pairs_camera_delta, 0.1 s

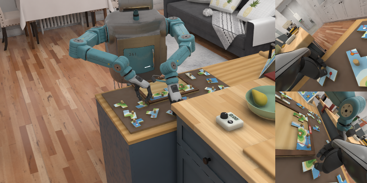R 30 36 1839, 6 88 48, 95 10 -30, 18, tips 15 30 124, 24 63 126, 6 63 125. L 185 99 1755, 6 88 47, -30 -43 85, 6, tips 15 -36 125, 24 -56 126, 7 -57 126. Base. Camera 968, -6 -88 -48

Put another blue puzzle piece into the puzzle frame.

R: position x=+0 y=+0 z=+0 grip=+1 thumb thumb_x=+0 thumb_y=+0 thumb_z=+0 index index_x=+0 index_y=+0 index_z=+0 middle middle_x=+0 middle_y=+0 middle_z=+0 | L: position x=+0 y=+1 z=+1 grip=-6 thumb thumb_x=+0 thumb_y=-3 thumb_z=-2 index index_x=+0 index_y=+0 index_z=+0 middle middle_x=-1 middle_y=+4 middle_z=-2
